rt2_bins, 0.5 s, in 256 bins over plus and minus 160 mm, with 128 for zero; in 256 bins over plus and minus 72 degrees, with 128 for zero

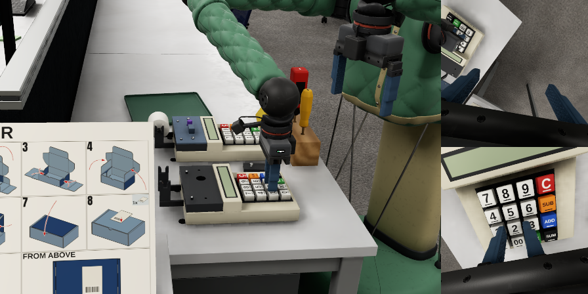R 703 229 63, 0 0 -100, -42 -91 0, 28. L 716 466 354, 0 0 -100, 0 100 0, 110. Base. Camera 1479 1145 711, -51 -74 -43, -84 55 5

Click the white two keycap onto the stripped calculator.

0 128 128 133 128 128 128 225 128 128 128 128 128 128 0 128 128 128
